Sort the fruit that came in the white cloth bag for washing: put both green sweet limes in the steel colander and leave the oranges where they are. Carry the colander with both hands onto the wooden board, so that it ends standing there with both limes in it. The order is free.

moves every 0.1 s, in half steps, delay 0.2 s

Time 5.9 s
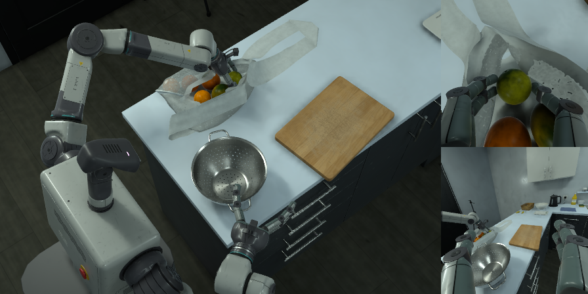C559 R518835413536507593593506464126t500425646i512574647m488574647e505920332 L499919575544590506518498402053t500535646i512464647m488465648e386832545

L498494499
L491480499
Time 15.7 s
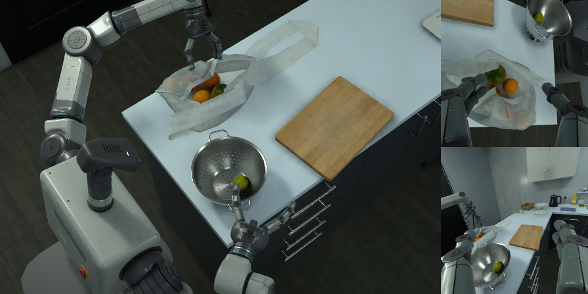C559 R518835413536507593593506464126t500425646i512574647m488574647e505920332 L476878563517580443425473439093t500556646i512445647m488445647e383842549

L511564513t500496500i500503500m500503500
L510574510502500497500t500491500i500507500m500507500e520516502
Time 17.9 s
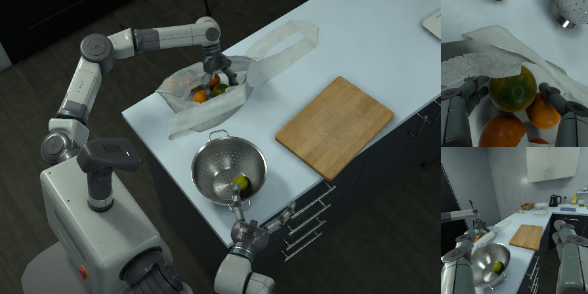C559 R518835413536507593593506464126t500425646i512574647m488574647e505920332 L489917557518581444425475439076t500546646i512453647m488452647e391852550

Lt500492499i500509499m500509499
Lt500481497i500516498m500516498
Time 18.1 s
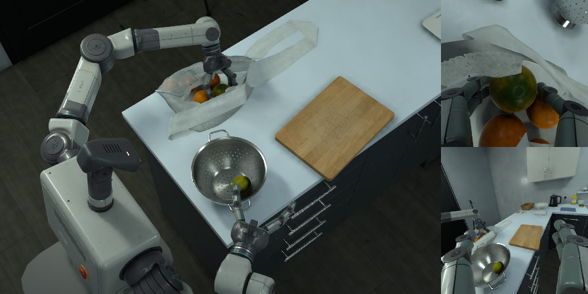C559 R518835413536507593593506464126t500425646i512574647m488574647e505920332 L489917557518581444425475439073t500546646i512456647m488455647e391852550

Lt500477497i500519498m500519498
L497492501t500476496i500520498m500520498
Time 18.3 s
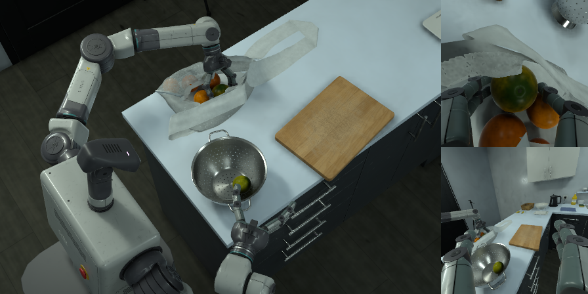C559 R518835413536507593593506464126t500425646i512574647m488574647e505920332 L489917557518581444425475439070t500545645i512458646m488457646e391852550

L495474501t500476496i500520497
L494454503t500476496m500519497
L491442504t500476496i500519497m500519497
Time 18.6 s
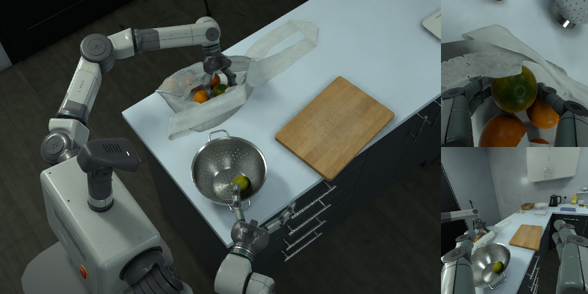C559 R518835413536507593593506464126t500425646i512574647m488574647e505920332 L489917557518581444425475439068t500544645i512459647m488459647e391851550

L490438506
L491430508
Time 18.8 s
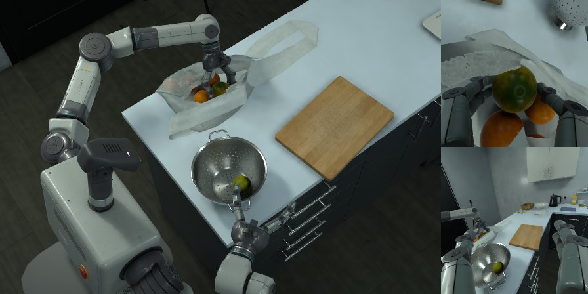C559 R518835413536507593593506464126t500425646i512574647m488574647e505920332 L488911558518581444425475439067t500544645i512460646m488459646e390849550

L491422508
L490416506
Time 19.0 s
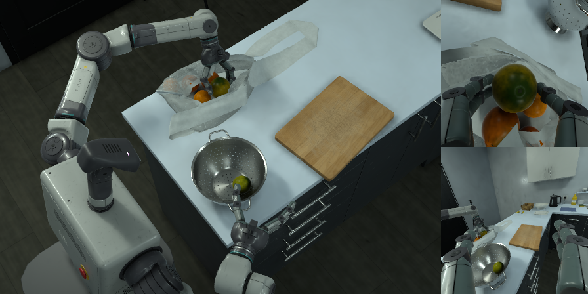C559 R518835413536507593593506464126t500425646i512574647m488574647e505920332 L487905558519581444425475439067t500544645i512460646m488459646e389847549

L489416507
L490428506
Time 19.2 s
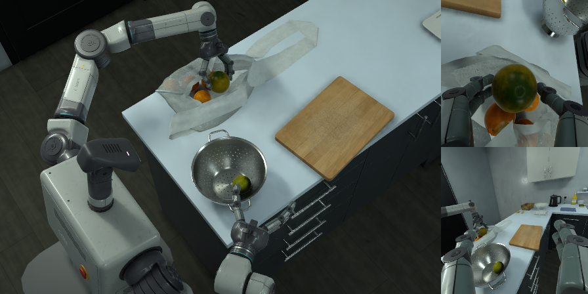C559 R518835413536507593593506464126t500425646i512574647m488574647e505920332 L486897559519581444425475439067t500544645i512460646m488459646e389844549

L491442504
L495466501
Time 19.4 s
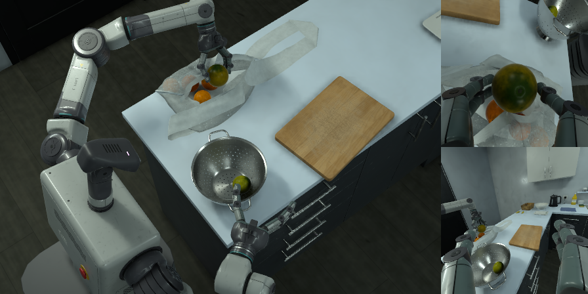C559 R518835413536507593593506464126t500425646i512574647m488574647e505920332 L486889560519581444425475439067t500544645i512460646m488459646e389841548

hold
hold
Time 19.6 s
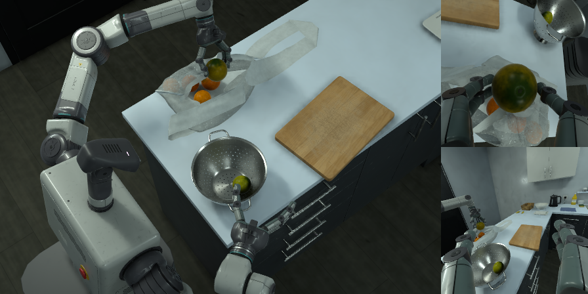C559 R518835413536507593593506464126t500425646i512574647m488574647e505920332 L485884561519581444425475439067t500544645i512460646m488459646e389840548

hold
hold
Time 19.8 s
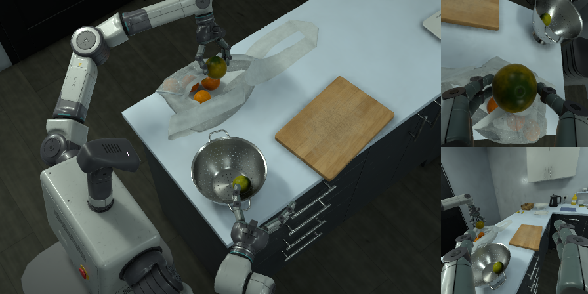C559 R518835413536507593593506464126t500425646i512574647m488574647e505920332 L485883561518581444425475439067t500544645i512460646m488459646e389840547

hold
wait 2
L495492472502496501500e488502505
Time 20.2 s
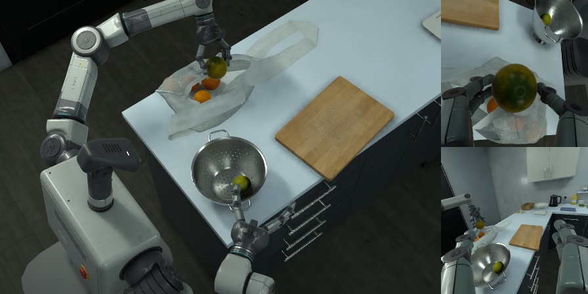C559 R518835413536507593593506464126t500425646i512574647m488574647e505920332 L485883561518581444425475439067t500544645i512460646m488459646e389840547

L496488442504490500500
L494484415504484500500
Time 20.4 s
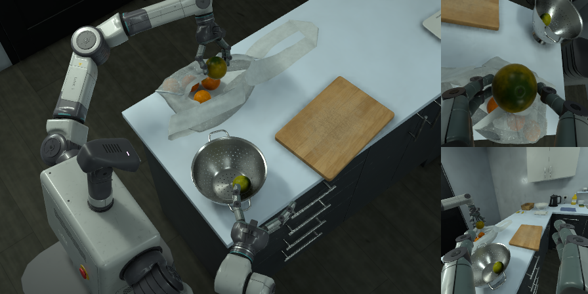C559 R519835413536507593593506464126t500425646i512574647m488574647e505920332 L485883559519581444425475439067t500544645i512460646m488459646e387840548

L492482398504482500500
L494484390504480500500
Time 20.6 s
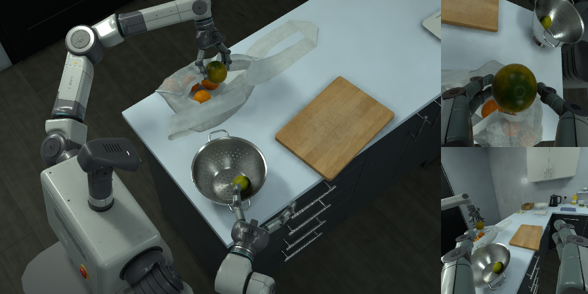C559 R518835413536507593593506464126t500425646i512574647m488574647e505920332 L485882551521582447429476434067t500544645i512460646m488459646e381838548

L496486387507480500500
L496490387507480500500
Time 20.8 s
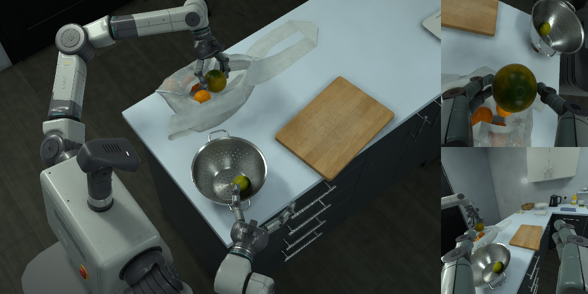C559 R518835413536507593593506464126t500425646i512574647m488574647e505920332 L484881539525583450434477429067t500544645i512460646m488459646e375836548

L494490390504480500500e478484494
L494490388504480500500e486482492
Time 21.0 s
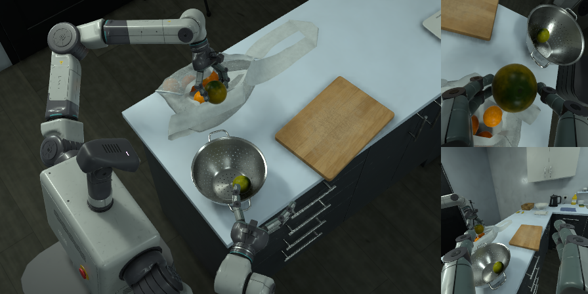C559 R518835413536507593593506464126t500425646i512574647m488574647e505920332 L485880528528585455439480423067t500544645i512460646m488459646e371834547

L493490385504480500500
L495494386504480500500
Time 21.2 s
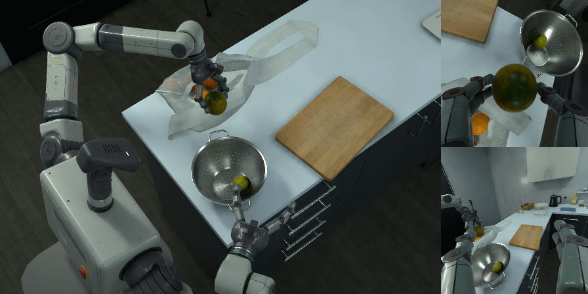C559 R518835413536507593593506464126t500425646i512574647m488574647e505920332 L484880516532585459445481419067t500544645i512460646m488459646e369832546

L495492386505478499500
L494496388505480499500
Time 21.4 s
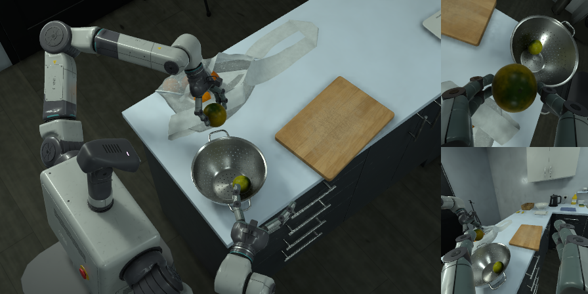C559 R518835413536507593593506464126t500425646i512574647m488574647e505920332 L484879504534586463451482414067t500544645i512460646m488459646e369828545

L495496386504480500500e530446469
L494498395504480500500e534446465
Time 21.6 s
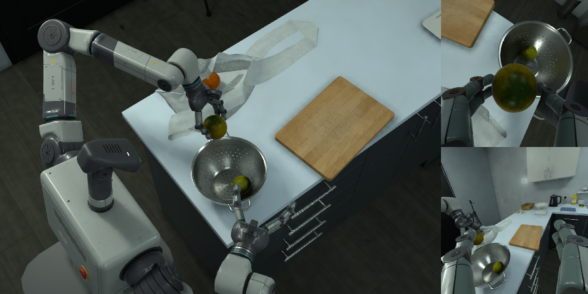C559 R518835413536507593593506464126t500425646i512574647m488574647e505920332 L484879492537587468458485411067t500544645i512460646m488459646e370822542

L495500405504482500500e536446461
L496504424504486500500e534456465
